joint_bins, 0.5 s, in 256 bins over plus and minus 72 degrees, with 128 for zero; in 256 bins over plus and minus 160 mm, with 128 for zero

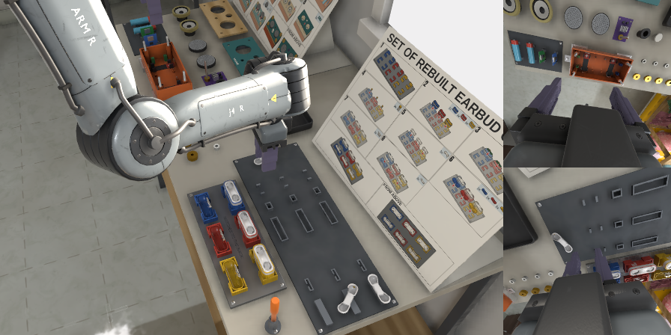R joints 5 22 -28 84 -63 -66 93, 351 -184 830, 0 0 -100, -6 -100 0, 29. L joints -33 0 2 126 11 -93 -13, 240 271 946, 0 0 -100, 0 -100 0, 94. Torso joints 626. Base. Camera 87 -785 1552, 24 61 -75, 93 -36 0

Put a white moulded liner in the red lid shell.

151 119 104 104 136 137 90 79 128 128 128 128 128 128 128 255 128 128 128 128
